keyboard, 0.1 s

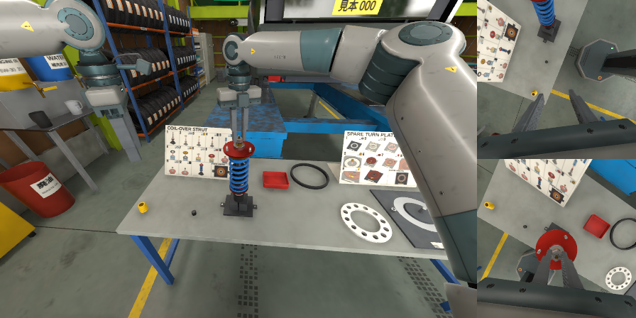R 2 274 505, 0 100 0, 95 0 32, 23. L -279 235 363, 0 100 0, 44 0 -90, 62. Base. Head 0 36. Camera 663, 0 59 81, 100 0 0

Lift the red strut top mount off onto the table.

R> q12 x23
